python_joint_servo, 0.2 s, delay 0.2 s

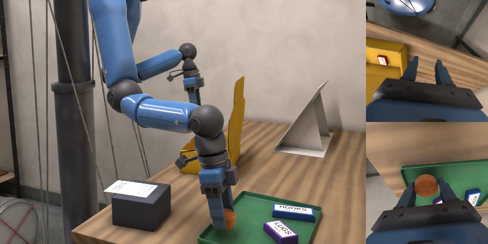R joints 40 10 84 5 -83 -26, 447 -495 49, 20 -5 -98, 24 97 0, 57. L joints 7 -26 139 2 -104 -14, 301 233 163, 17 -2 -98, 14 99 1, 44. Torso joints 770. Base. Camera 464 -1290 454, -14 96 -23, 99 14 1
right.servo_j([0.694, 0.173, 1.469, 0.091, -1.451, -0.455])
right.gripper.move(0.057)
left.servo_j([0.120, -0.447, 2.428, 0.041, -1.808, -0.247])
left.gripper.move(0.044)
torso.move(0.770)
base.move(0.000, 0.000, 0.000)

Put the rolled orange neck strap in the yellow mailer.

right.servo_j([0.662, 0.122, 1.771, 0.086, -1.700, -0.405])
right.gripper.move(0.054)
left.servo_j([0.121, -0.447, 2.428, 0.042, -1.808, -0.248])
